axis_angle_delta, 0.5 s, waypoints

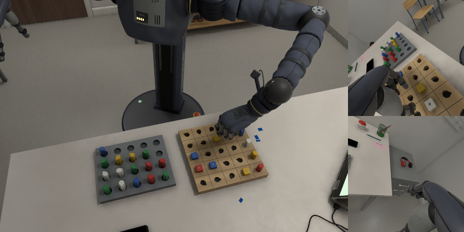R 475 -294 1062, 0 0 -100, 100 0 0, 96, tips 15 -12 123, 21 106 124, 4 106 125, -13 107 122, -28 104 102. L 422 378 831, 0 0 -100, -47 88 0, 18, tips 15 -23 124, 16 -71 125, 6 -43 71, -10 -40 62, -21 -39 56. Camera 944 346 1526, -60 -18 -78, -30 96 1

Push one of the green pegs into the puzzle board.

right position: 0.0 0.0 0.0
left position: 14.7 -12.7 -0.1; rotation: 0.02 -0.02 -1.00 11.5; gripper: 1.9; thumb: 0.0 0.0 0.0; index: 0.0 0.0 0.0; middle: 0.0 -0.1 0.3; ring: 0.0 0.0 0.4; little: 0.1 0.0 0.3
